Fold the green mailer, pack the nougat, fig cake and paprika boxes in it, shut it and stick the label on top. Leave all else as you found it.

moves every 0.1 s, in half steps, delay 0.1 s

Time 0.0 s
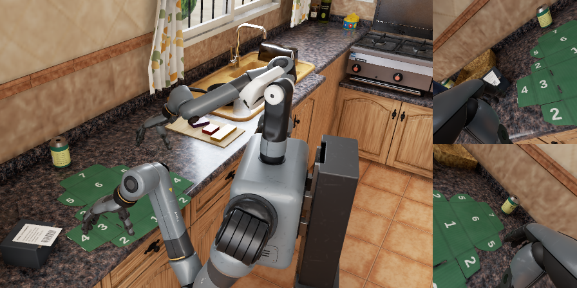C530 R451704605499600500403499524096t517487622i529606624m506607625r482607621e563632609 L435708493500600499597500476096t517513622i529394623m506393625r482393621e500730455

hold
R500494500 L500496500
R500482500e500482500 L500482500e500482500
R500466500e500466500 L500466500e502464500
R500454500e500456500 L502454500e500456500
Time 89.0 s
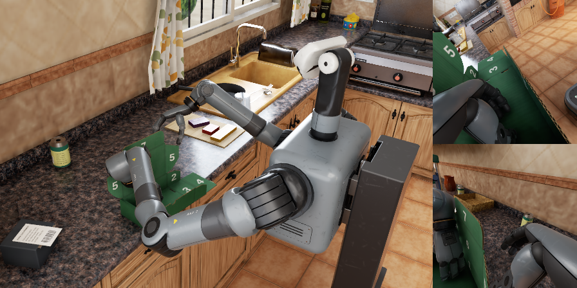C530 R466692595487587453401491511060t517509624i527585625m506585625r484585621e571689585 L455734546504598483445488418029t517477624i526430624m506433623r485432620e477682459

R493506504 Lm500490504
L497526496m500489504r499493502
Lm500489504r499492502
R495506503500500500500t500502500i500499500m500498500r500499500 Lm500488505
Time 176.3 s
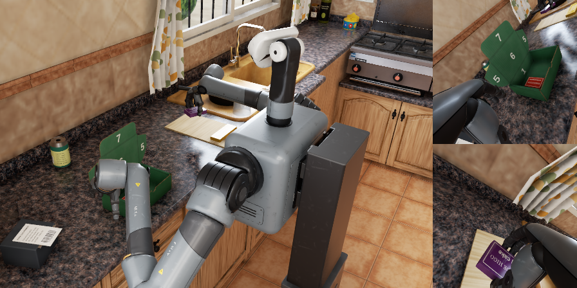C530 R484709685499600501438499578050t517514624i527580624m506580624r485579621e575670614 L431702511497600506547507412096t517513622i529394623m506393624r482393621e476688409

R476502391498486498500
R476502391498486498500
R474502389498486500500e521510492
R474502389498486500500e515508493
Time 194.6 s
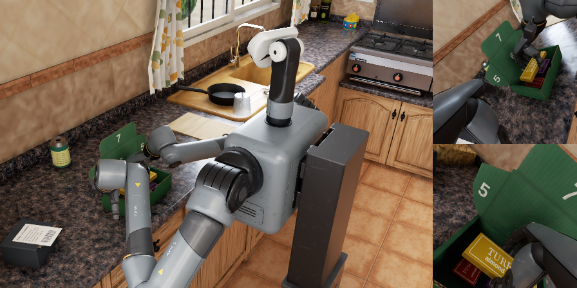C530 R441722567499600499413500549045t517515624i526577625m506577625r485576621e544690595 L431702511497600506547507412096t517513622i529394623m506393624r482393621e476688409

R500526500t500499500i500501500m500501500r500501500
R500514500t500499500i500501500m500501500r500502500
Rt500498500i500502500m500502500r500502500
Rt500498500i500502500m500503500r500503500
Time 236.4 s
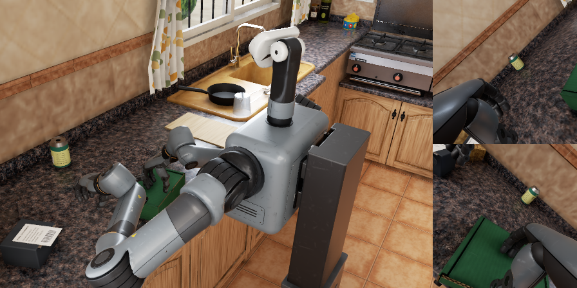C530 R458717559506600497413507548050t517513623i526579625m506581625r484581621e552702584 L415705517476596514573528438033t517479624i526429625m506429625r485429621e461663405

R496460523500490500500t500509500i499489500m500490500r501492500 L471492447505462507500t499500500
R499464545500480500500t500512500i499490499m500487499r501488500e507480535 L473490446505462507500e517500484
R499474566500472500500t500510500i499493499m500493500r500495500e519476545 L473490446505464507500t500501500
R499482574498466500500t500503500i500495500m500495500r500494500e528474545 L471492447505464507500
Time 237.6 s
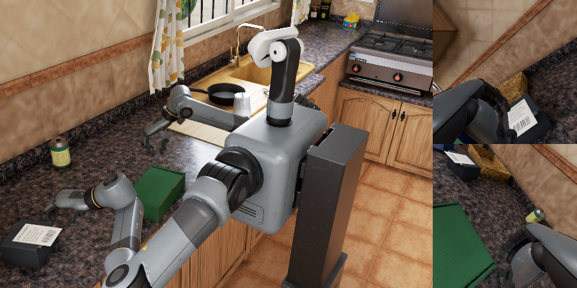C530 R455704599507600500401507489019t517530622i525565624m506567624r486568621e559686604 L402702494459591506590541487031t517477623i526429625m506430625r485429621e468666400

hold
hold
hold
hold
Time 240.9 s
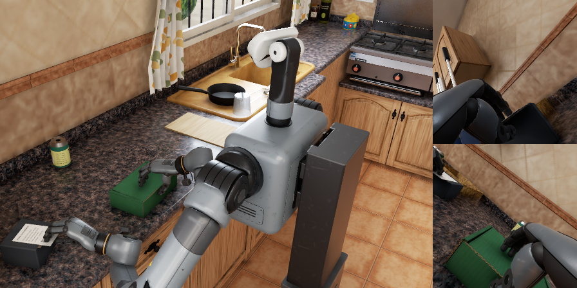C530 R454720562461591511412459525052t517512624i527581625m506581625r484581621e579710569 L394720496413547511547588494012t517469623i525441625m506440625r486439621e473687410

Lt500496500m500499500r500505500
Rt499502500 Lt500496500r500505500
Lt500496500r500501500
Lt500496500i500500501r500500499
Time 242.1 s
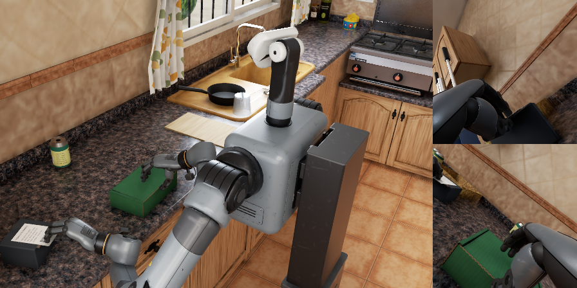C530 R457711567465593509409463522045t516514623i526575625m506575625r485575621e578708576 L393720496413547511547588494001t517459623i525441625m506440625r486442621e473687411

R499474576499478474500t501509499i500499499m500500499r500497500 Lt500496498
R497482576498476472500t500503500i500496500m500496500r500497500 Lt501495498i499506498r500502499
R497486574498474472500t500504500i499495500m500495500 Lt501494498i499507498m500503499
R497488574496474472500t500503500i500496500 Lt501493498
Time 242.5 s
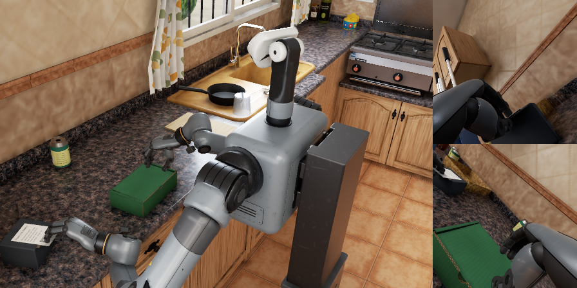C530 R457707583483599504402483505036t517518623i526570625m506571625r485570621e571698593 L393720496413547511547588494001t517459622i525442625m506441625r487443621e473687411

R497486576496476472500t500505500i500498500m500497500 Lt501492498i499508498r500501500
R497486576496476472500i500498500 Lt501491497i499508497m500504498
R497488574497476474500t500504500 L502502500t502490497i499509497
R498490549498484482500i500498500 Lt502490496i499510496r500502499
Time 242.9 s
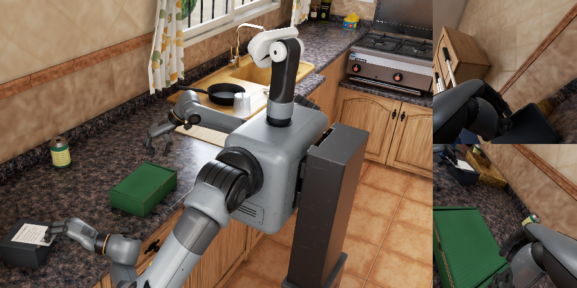C530 R457705599503600501401503487029t517523623i525568625m506568625r485569621e563686605 L393720496412547511547588494000t517458623i524442625m506441624r487443621e473687410

R498494521498494492500t500499500i500499500 Lt502489495m500505498
Rt500501500 Li499510496
Ri500501500 Lt502489496
hold
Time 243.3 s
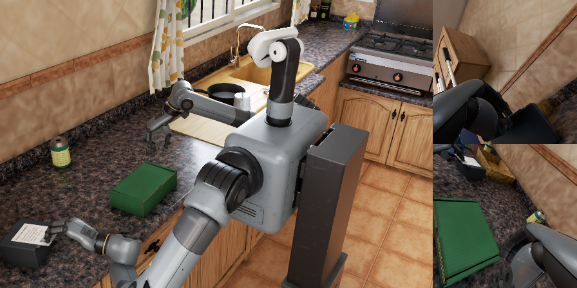C530 R457704602507600501402507484027t517524623i525567625m506568625r485569621e561684606 L393720496412547511546588494000t517457622i524442625m506441624r487443621e473687411

hold
hold
R502500498
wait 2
L500492500
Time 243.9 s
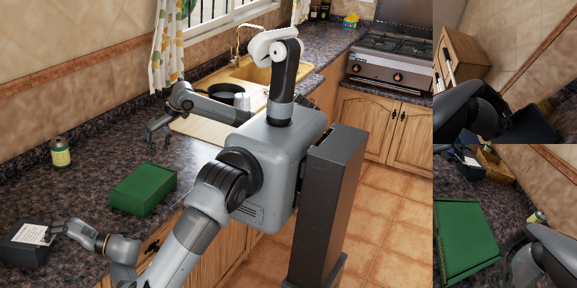C530 R457704602507600501402507484027t517525623i525568625m506568625r485569621e561684606 L393720496412547511546588494000t517457622i524442625m506441624r487443621e473687411

L498482500e493488493
L496476501
L496474501
L494468501
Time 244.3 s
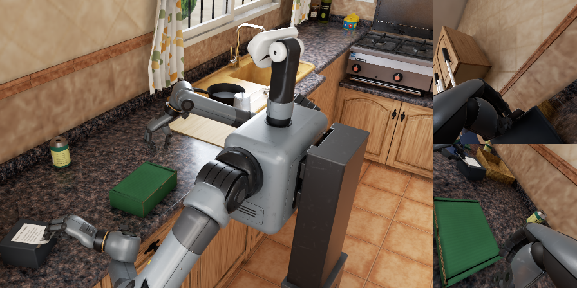C530 R457704602507600500402507484027t517525623i525568625m506568625r485569621e561684606 L393716496413547511547588493000t517456622i524444624m506443624r487444620e472685409

L490462502
L488460502
L488460502
L488460502
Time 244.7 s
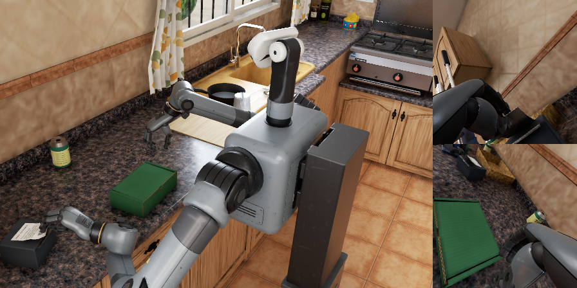C530 R457704602507600501402507484027t517525623i525568625m506568625r485569621e561684606 L390708497413548511547588493000t517456622i524444624m506443624r487445620e470682408

L489458504
L492452510500502502500e485482499
L500452520
L525466544500504500500
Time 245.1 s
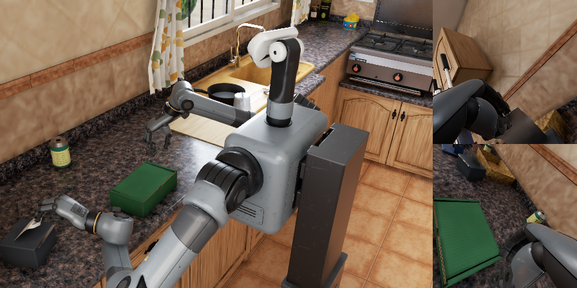C530 R457704602507600501402507484027t517525623i525568625m506568625r485569621e561684606 L389698499413547512547588493000t517456622i524444624m506443624r487445620e468679408

R500500500 L552484565500508498500
L567494578500510498500e497536537
L572500583500510498500e497538546
L572502583500510498500e498542551
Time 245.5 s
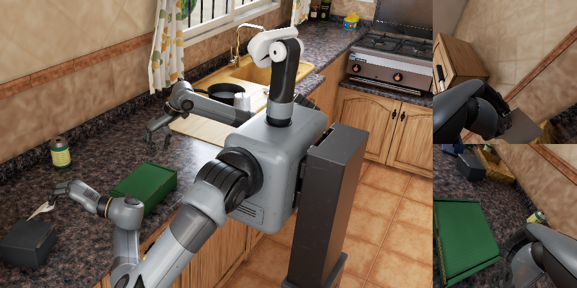C530 R457704602507600501402507484027t517525623i525568625m506568625r485569621e561684606 L400696513414548517547588490000t517456622i524444624m506443624r487445620e467687416

L574502583500512498500e503542555
L574502583500512498500e504540558
L571502582500510498500e504538562
L571502582499510496500e507536566
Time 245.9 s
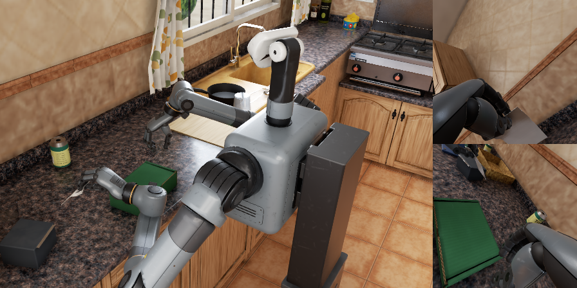C530 R457704602507600501402507484027t517525623i525568625m506568625r485569621e561684606 L415696531416549523548587486000t517456622i524444624m506443624r487445620e468696429

L574502583499512496500e509532567
L574502583500512498500e512528569
L571502582500512498500e513524573
L571502582500512498500e515520575
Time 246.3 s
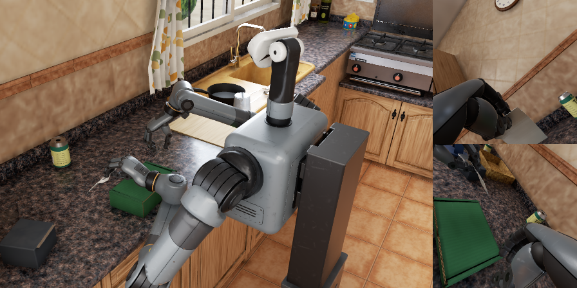C530 R457704602507600501402507484027t517525623i525568625m506568625r485569621e561684606 L431697550419551529548586482000t517456622i524444624m506443624r487445620e470702444

L574502583500512498500e519518576
L574502583499510496500e522514577
L566502576499510496500t501492497i499509497
L542500547
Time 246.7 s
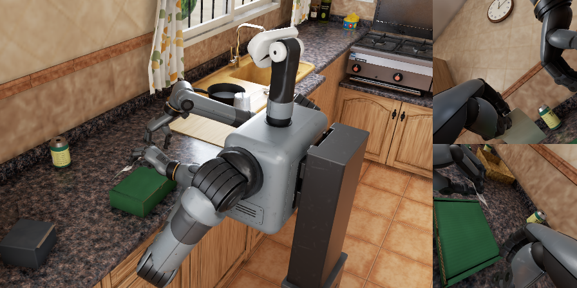C530 R457704602507600501402507484027t517525623i525568625m506568625r485569621e561684606 L447697568423553535548585478000t517456622i524444624m506443624r487445620e475705461

L515500515500504500500
hold
hold
hold
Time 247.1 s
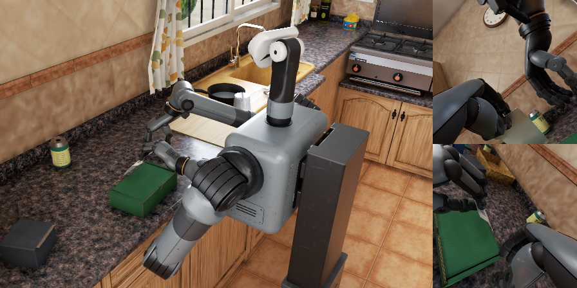C530 R457704602507600501402507484027t517525623i525568625m506568625r485569621e561684606 L450698572424553537548585477000t517456622i524444624m506442624r487445620e476705463

hold
L503514504
L507530505
L511536502500500502500
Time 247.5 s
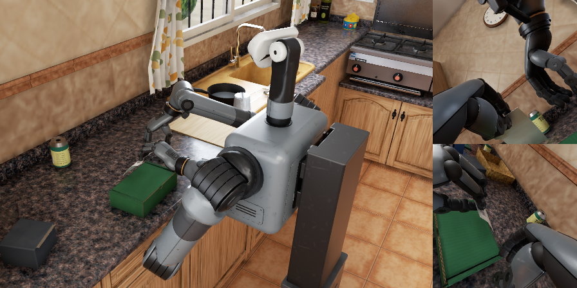C530 R457704602507600500402507484027t517525623i525568625m506568625r485569621e561684606 L451700572424553537548585477000t517456622i524444624m506442624r487445620e476706463

L513534495503500504500
L515534493503500504500
L515534493
L513534493
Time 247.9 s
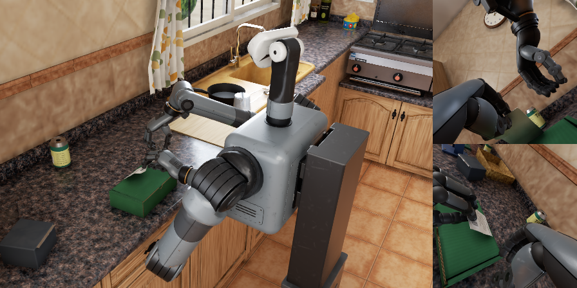C530 R457704602507600500402507484027t517525623i525568625m506568625r485569621e561684606 L454707572422551537546586478000t517456622i524444624m506442624r487445620e478707462

L513536493
L511534494497500496500
L509530496497500495500
L506518499
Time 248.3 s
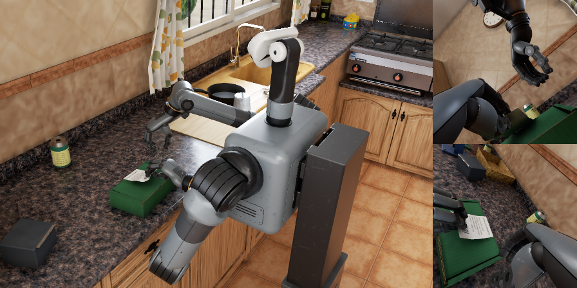C530 R457704602507600500402507484027t517525623i525568625m506568625r485569621e561684606 L456715570423552537547585477000t517456622i524444624m506442624r487445620e481708461

hold
hold
L502500500
hold
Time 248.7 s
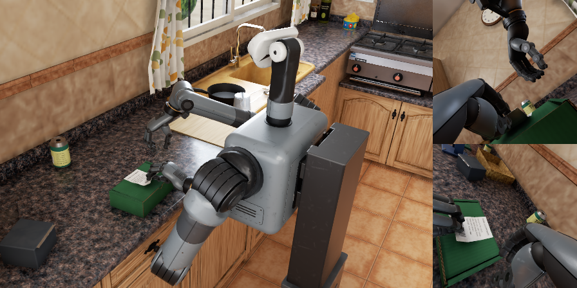C530 R457704602507600501402507484027t517525623i525568625m506568625r485569621e561684606 L457716570424553537548585477000t517456622i524444624m506442624r487445620e481708461

hold
hold
L502498498
hold
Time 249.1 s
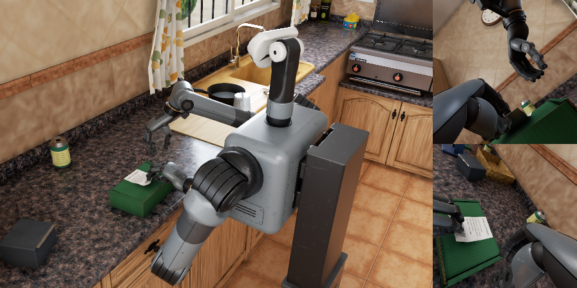C530 R457704602507600501402507484027t517525623i525568625m506568625r485569621e561684606 L457716570424553537548585477000t517456622i524444624m506442624r487445620e481708461

hold
hold
R483504469499514496500 L505500495500496500500t502484493i499514494m500506497r500501500
R467508439496528493500 L508500490500494500500t504477489i499518492m500508496r500502499e505500503
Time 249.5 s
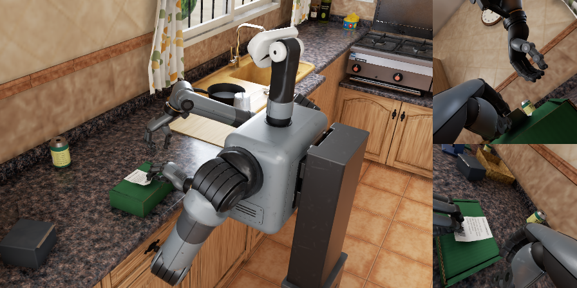C530 R457704602507600500401507485027t517525623i525568625m506568625r485569621e560685605 L457716570424553537548585477000t517456622i524444624m506442624r487445620e481708461

R458508425494534491500 L507500493t504476488m500509496e500500502
R460510424494536491500 L501498496r500502499
R460514424495536493500 Lr500501500
R461516426495532493500
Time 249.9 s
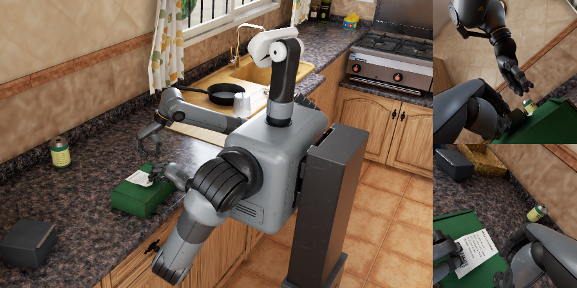C530 R448706585513599493402514510027t517525623i525568625m506568625r485569621e548688599 L458716569423553535548585478000t517455622i524445624m506443624r487446619e481708461

R467526435497522495500
R475536446500512498500
R487538464
R494534483
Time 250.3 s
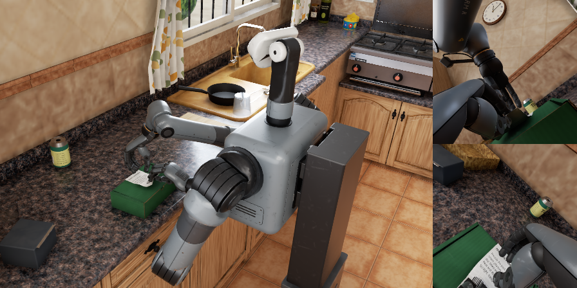C530 R442713572515598489405517524027t517525623i525568625m506568625r485569621e541691593 L458716569423553535548585478000t517455622i524445624m506443624r487446620e481708461

R499530494
R502524500 Lt503482492i499514494m500507497r500501500
R502514500 Lt501494498i500505498m500502499
Rm500502501 Lt500501500i500499500m500499500r500499500
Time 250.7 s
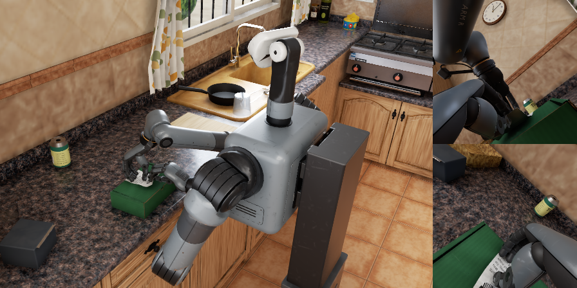C530 R441717571514598490404516524025t517525623i525567625m506566624r485569621e542692592 L458716569423553535548585478000t516456622i524445624m506443624r487446620e481708461

Lt500501500i500499500r500498500
Rm500503501 Lt500502500i500498500m500498500r500497500
Lt500502500i500498500m500497500r500497500
Lt500503500i500497500
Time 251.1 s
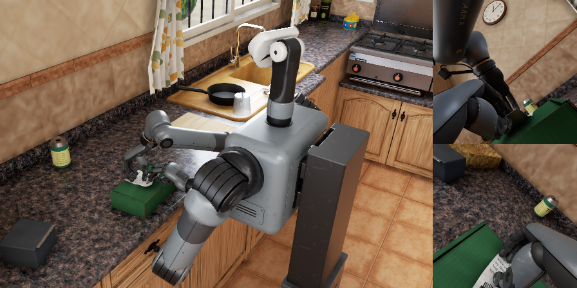C530 R441717571513599490404516524025t517525623i525567624m506566624r485569621e542692592 L458716569423553535548585478000t517457622i524443624m506441624r487444620e481708461

Rm500504502 Li500498500m500499500r500498500
Lt500502500m500502500r500499500
Ri500502500 Lm500502500
Rm500505502 L500500500t500502500i500499500m500501500r500499500
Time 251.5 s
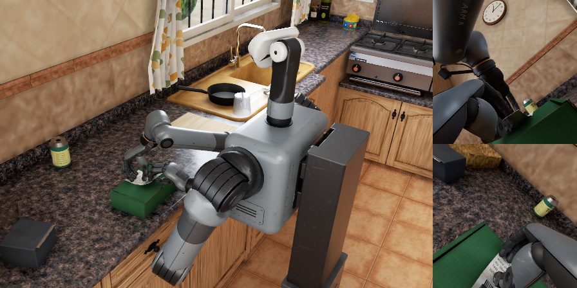C530 R441717571513599490404516524025t517525623i525567624m506566624r485569621e542692592 L458716569423553535548585478003t516460622i525441624m506440624r486442620e481708461

L507500496m500499500
Ri500502501m500505502 L513500493t500501499
Rm500504502 L519500492
Rt500505499i500500501m500501501 L523498491t500501499i500499500m500498500r500498500
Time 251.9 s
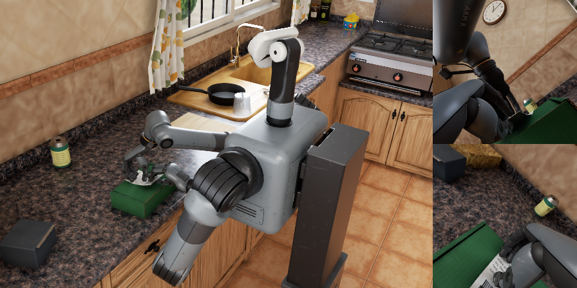C530 R441717571514598490404516524024t517525623i525566624m506566624r486568621e542692592 L460717567423553534548585478007t516464622i525440624m506440624r486441620e482709460

Rt501509499i500499500m500500501 L527496491t501508500i501494500m500494500r499493501
Rt500507499 L526496489i500497500m500497500r500496501
Rt500497501i500505501m500505501 L528490478500500498500t501514500i501492500m500493500r499492501
Ri501507502m500507502 L522482467497502496500t501509500i500497500m500498500r500497500
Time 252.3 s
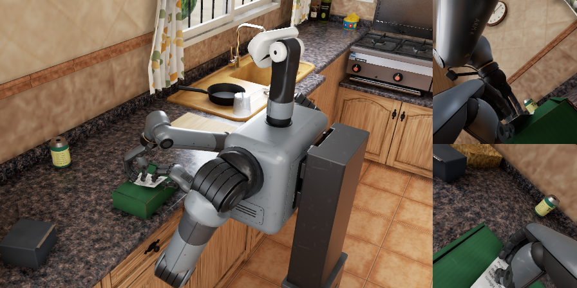C530 R442718571514598489404516524014t517532622i525562623m506562623r486566620e542692592 L463716565423553535549585478018t517470623i525436624m506435624r486436621e484709458

Ri501509502m500508502r500503501 L483478458493506487500t501511500i501494500m500494500r499494500
Ri501509502m500507502r500503500 L438480457489510478500t501508500e460482433
Ri501509501m500506502r500502500 L409486463489512478500e450472433
Ri501507501m500505502 L401494473490510480500t499503501e454468442
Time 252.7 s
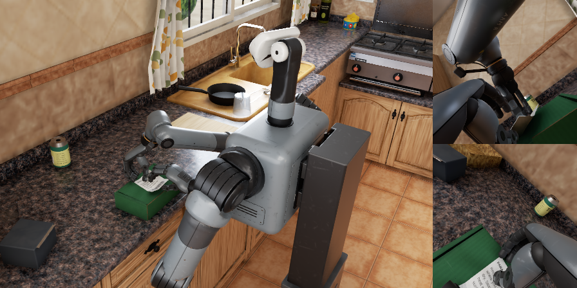C530 R442717571514598489404516524024t517526624i525566624m506568624r485569621e542692592 L458712557431563535556577471035t518482623i526430624m506430624r485430621e477706445

Rt499499500i501507501m500505502r500499500 L420512488493506487500t499501501r500499500
L447526500t499499501
Rm500506503 L472532504t499497500
Ri501507502m500506503 L488528502t499497500
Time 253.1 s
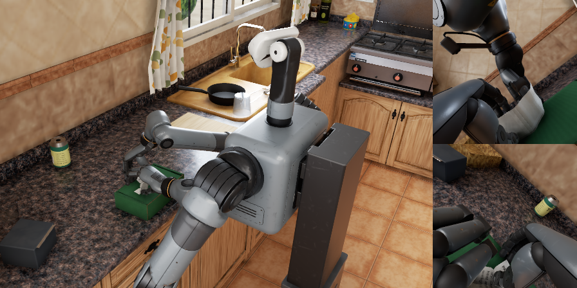C530 R442717570514598490404516524026t517526624i525568624m506568624r486568621e543692592 L443715554438570536561572466034t518479623i526429624m506429624r485429621e473703440

L494524501t498501501
Ri500504501 Lt498505502
R496514503497500496500 Lt498507502
Ri500503501 Lt498509502
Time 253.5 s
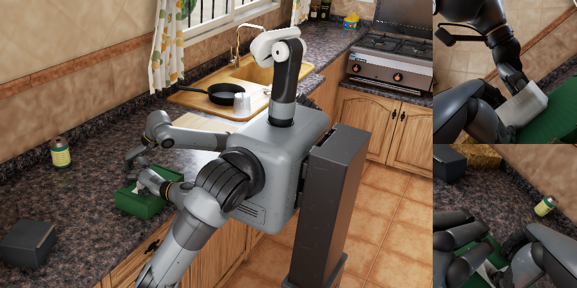C530 R442717570514599490404516524027t517526624i526570625m506569625r486568621e542692592 L444717554438570536561572466026t517472622i526429624m506429624r485429621e473703440

Lt498510502
Ri500503501 Lt498511502
Lt498512502
Ri500503500m500504502 Lt498513502
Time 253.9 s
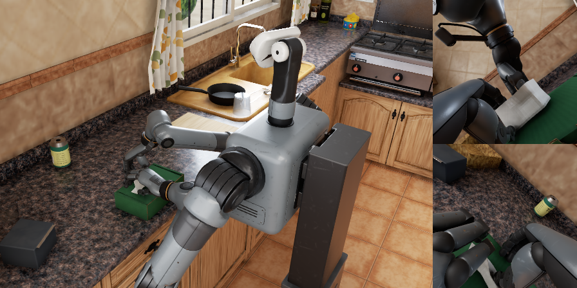C530 R442717570514598489404516524027t517526624i526569625m506568625r486568621e542692592 L443716554438569536561572466026t517472623i526429624m506429624r485429621e473703440

Ri500502500 L492514502t498514502
Lt498515502
Lt498515502
R496506503i500502500 Lt498516501
